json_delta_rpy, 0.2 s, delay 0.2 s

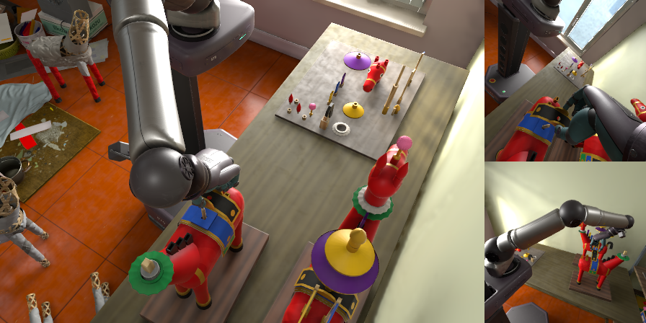R 448 -370 1050, 1 0 -100, -20 98 -1, 21, tips 15 21 124, 15 71 125, 7 43 71, -10 41 63, -21 39 58. Base. Camera 734 -622 1672, -37 45 -81, 77 63 0

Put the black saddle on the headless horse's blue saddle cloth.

{"arm": {"position": {"x": -0.2, "y": 0.3, "z": 0.2}, "grip": 0.07}}
